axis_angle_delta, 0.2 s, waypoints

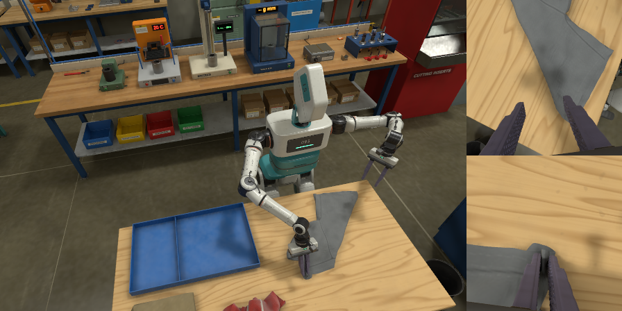R 671 -189 21, 42 1 -91, 1 -100 -1, 13. L 378 284 202, 17 -30 -94, -87 -50 0, 60. Base. Camera 1160 -601 1386, -70 14 -70, 24 97 -4

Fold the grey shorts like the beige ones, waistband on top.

right position: 0.0 -0.3 -0.5; rotation: -0.95 -0.28 -0.11 0.3; gripper: 1.0
left position: 0.0 0.0 0.0
base: 0.0 0.0 0.0
